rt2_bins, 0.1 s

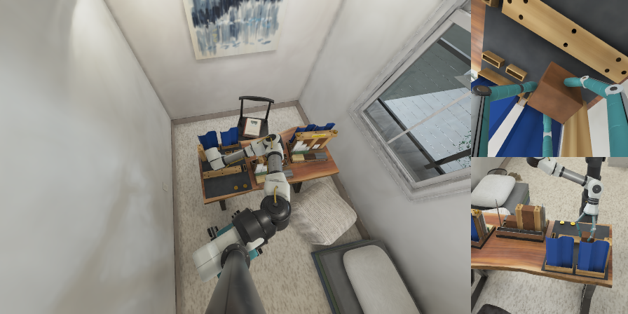R 580 -190 891, 32 -17 -93, 33 94 -6, 58, tips 0 -31 197, 34 16 199, -34 15 199. Base. Camera 32 -38 2012, 39 -23 -89, -50 -86 0

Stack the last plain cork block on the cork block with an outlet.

0 121 107 133 128 130 130 193 128 128 128 128 128 128 128 128 128 128 128 128
